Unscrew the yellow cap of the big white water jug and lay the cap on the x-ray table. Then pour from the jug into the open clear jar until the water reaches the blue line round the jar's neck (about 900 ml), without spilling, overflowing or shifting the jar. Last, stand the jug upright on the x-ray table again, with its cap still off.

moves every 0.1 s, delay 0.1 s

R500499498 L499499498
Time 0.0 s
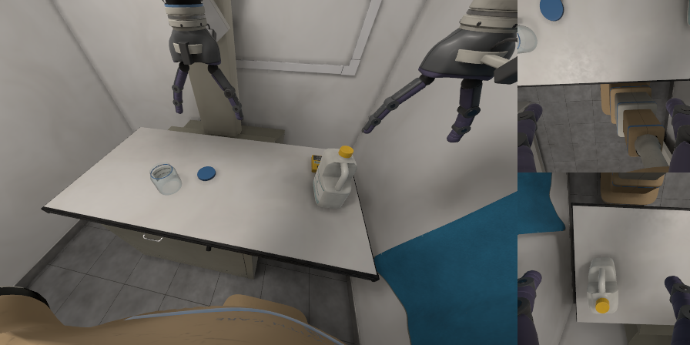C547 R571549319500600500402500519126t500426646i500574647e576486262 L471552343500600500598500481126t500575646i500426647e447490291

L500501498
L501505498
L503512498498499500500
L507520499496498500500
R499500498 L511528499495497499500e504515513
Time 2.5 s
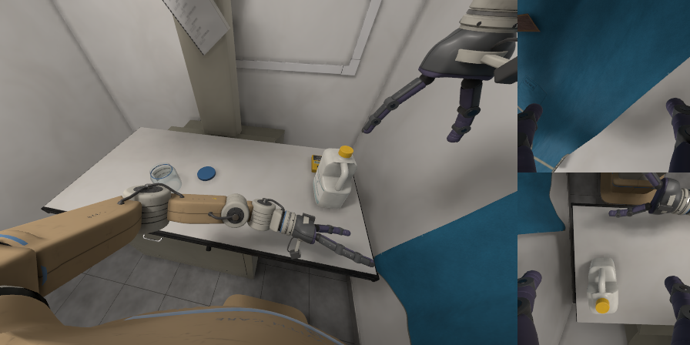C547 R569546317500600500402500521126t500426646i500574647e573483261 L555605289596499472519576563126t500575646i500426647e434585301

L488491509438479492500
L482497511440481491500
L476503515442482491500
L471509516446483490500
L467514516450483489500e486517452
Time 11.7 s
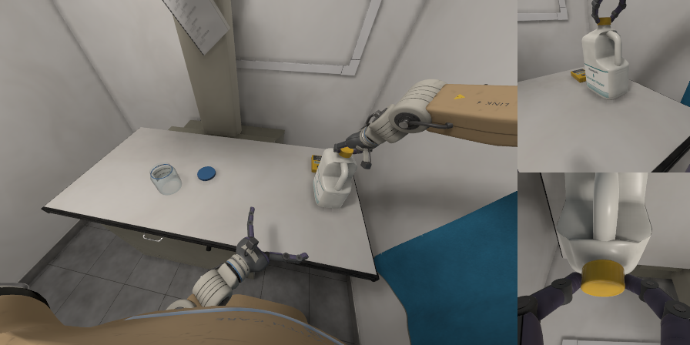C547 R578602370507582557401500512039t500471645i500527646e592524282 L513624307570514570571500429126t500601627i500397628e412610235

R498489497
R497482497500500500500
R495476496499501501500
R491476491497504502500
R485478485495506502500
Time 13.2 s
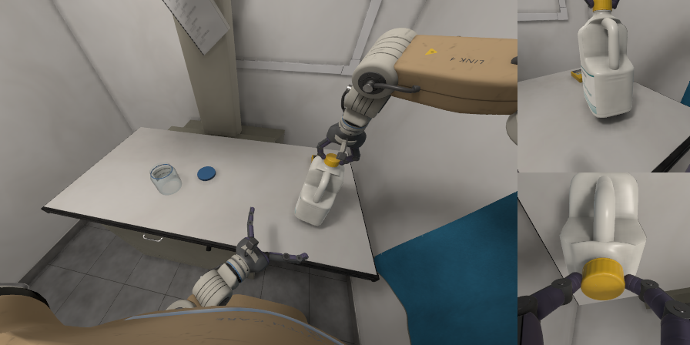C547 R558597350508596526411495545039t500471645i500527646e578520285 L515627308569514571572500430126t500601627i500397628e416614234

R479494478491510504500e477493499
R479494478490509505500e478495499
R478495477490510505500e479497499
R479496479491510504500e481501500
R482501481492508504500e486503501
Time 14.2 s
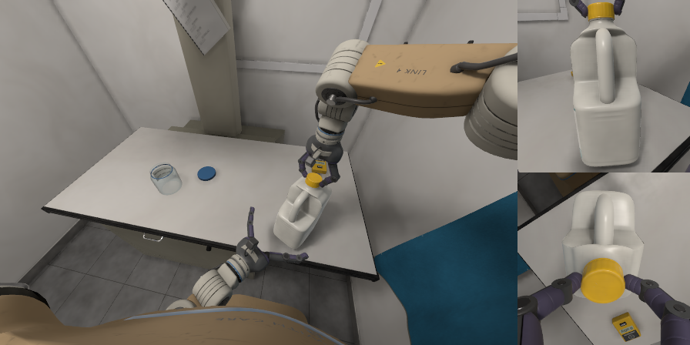C547 R541602335501600501426500567039t500471645i500527646e565520286 L515627308569514571572500430126t500601627i500397628e416614234

R500501498e499502500
R501499498e499501500
Re499504501
hold
R501499498499500501500
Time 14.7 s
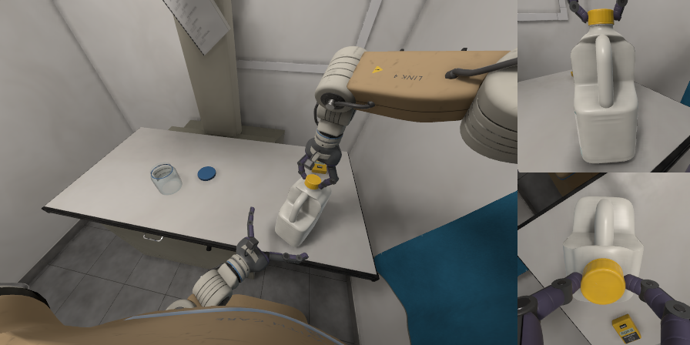C547 R544603335501600501426500567039t500471645i500527646e568521286 L518626308569514571571500430126t500601627i500397628e418613235

hold
hold
R498498496
R496497493
R494497491e502496499
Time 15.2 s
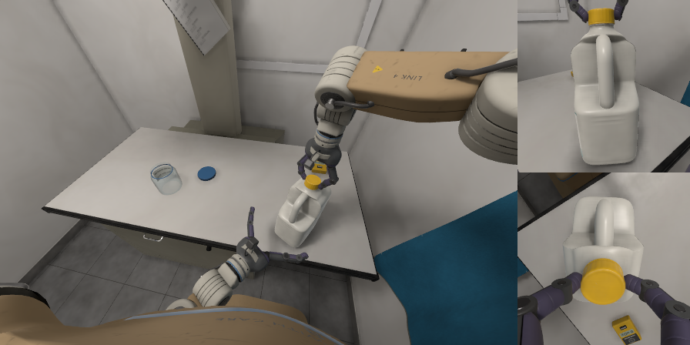C547 R543603334500600500426500567039t500471645i500527646e568521287 L518627308569514571571500430126t500601627i500397628e418613235

R494497490e502496499
R494497491e501498499
R495497492
R497496495
R499496497
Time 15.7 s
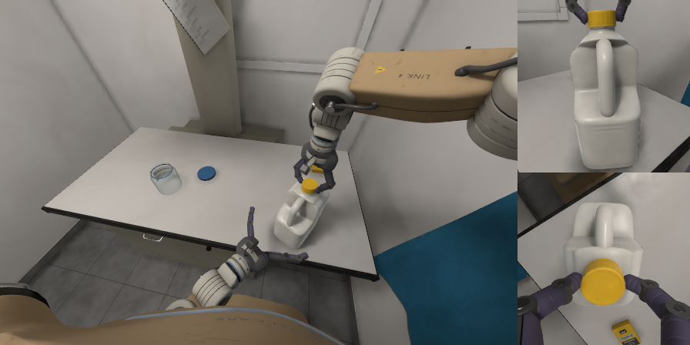C547 R540603331500600501426500567039t500471645i500527646e569520286 L518626308569514571571500430126t500601627i500397628e418613235

hold
hold
L513510510503498497500t500488510i500513509
L525520521506497495500
L532524527507496494500t500493505i500512507
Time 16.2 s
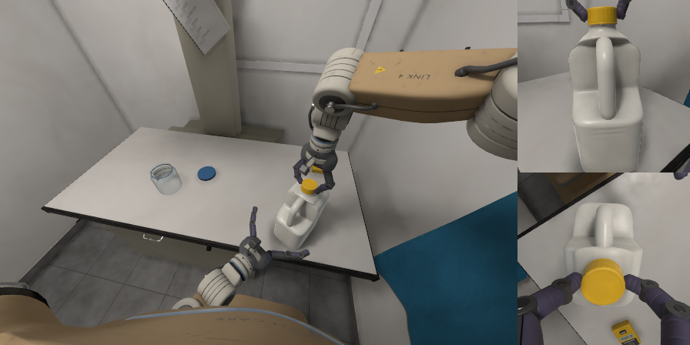C547 R540603331500600500426500567039t500471645i500527646e570520286 L521629311568510572573500431126t500595632i500404633e421614236

L530521526506497494500t500498502i500501501
L525513523504498496500t500490506i500510504
L519506518t500497503i500503502
L514501514t500499501i500502501
L511499512500500500500
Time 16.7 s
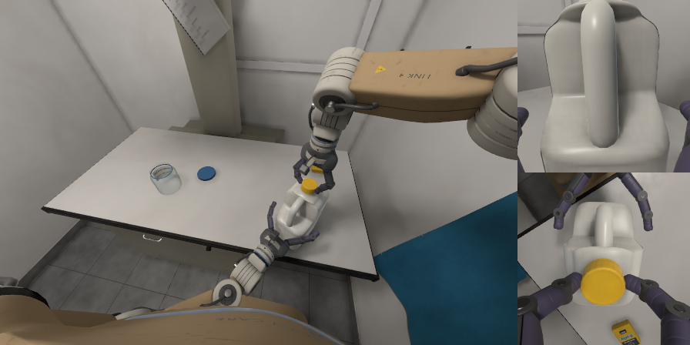C547 R537604331500600501426500567039t500471645i500527646e567520286 L531638323566500575575500434126t500586639i500414639e438616244

L509499510
L508499509
hold
L501499501
hold
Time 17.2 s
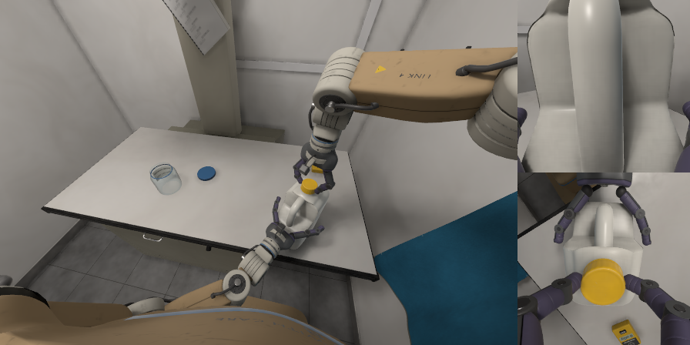C547 R537604331500600500426500567039t500471645i500527646e567520286 L535638327566500575575500434126t500588638i500413639e443615248

hold
hold
hold
hold
L499499500
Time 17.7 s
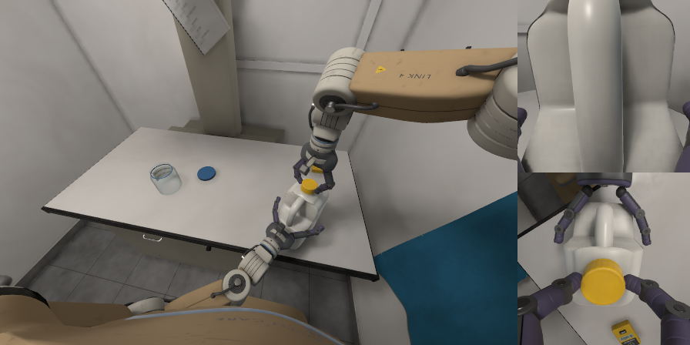C547 R537604331500600501426500567039t500471645i500527646e567520286 L535638327566500575575500434126t500588638i500413639e443615248

hold
hold
hold
hold
Lt500499500i500505503
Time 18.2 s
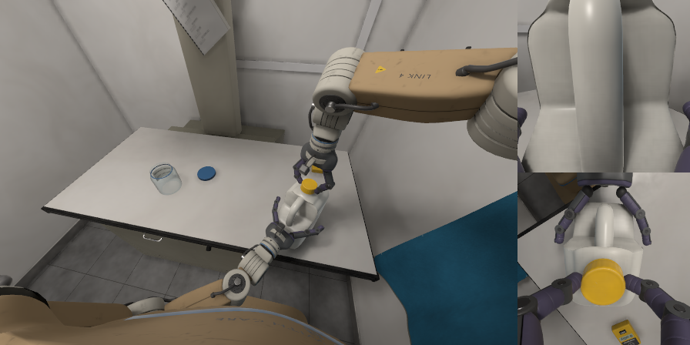C547 R537604331500600501426500567039t500471645i500527646e567520286 L535638328566500575575500434126t500588638i500413639e443615248

hold
Li500504503
Lt500501500i500504503
Lt500502499
Lt500501500i500501500
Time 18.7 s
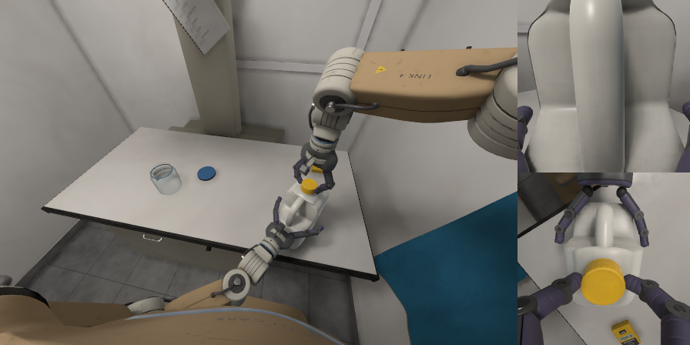C547 R537604331500600501426500567039t500471645i500527646e567520286 L535638328566500575575500434126t500588638i500418642e443615248

Lt500494503i500507503
Lt500492504i500507503
hold
Li500505502
Lt500494504i500508504
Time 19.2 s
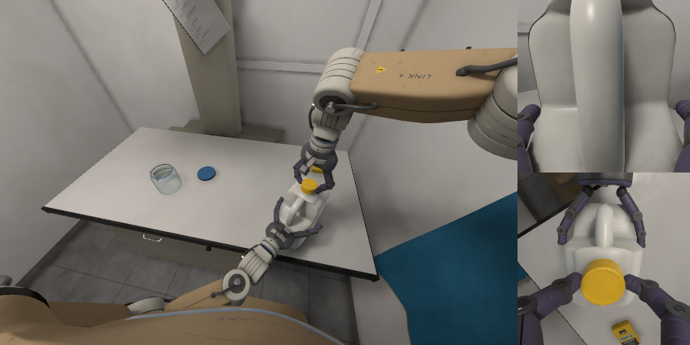C547 R537604331500600501426500567039t500471645i500527646e567520286 L535638328566500575575500434126t500581641i500425645e443615248

hold
Lt500494504i500508503
Lt500499501i500502501
Lt500503498i500497499
Lt500505496i500494498
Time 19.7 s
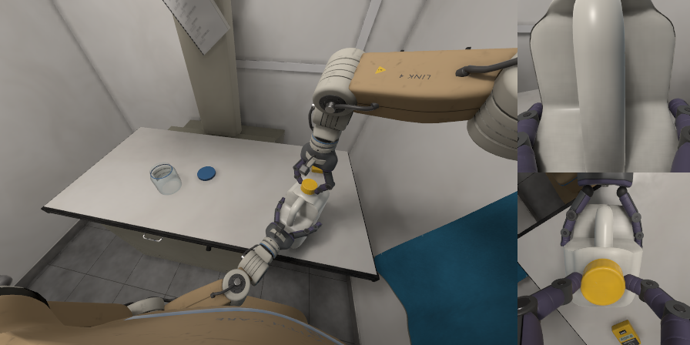C547 R537604331500600501426500567039t500471645i500527646e567520286 L535638328566500575575500434126t500577644i500430648e443615248

Lt500507495i500494497
Li500489494
Lt500501500
Li500495497
hold
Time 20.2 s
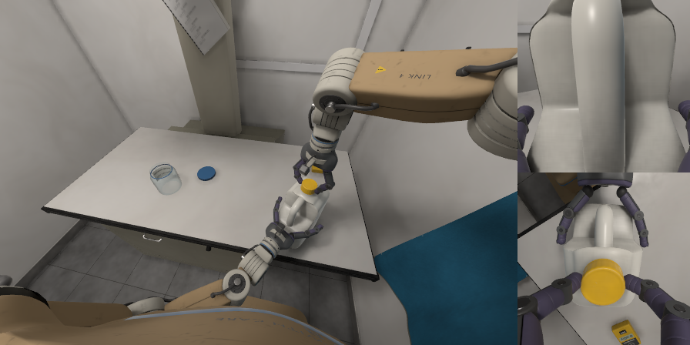C547 R537604331500600501426500567039t500471645i500527646e567520286 L535638328566500575575500434126t500584640i500419642e443615248

hold
hold
L499498499499500501500
L499497499497500502500
L500497499496500503500
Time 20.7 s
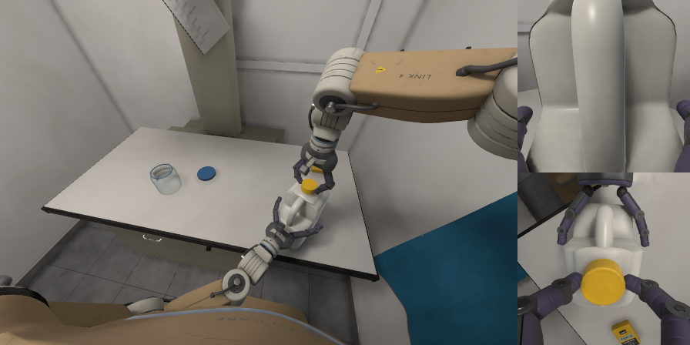C547 R537604331500600501426500567039t500471645i500527646e567520286 L534638328566501575575500434126t500583641i500418642e443615248

L500497499496500504500
L500497499497500504500
hold
hold
hold
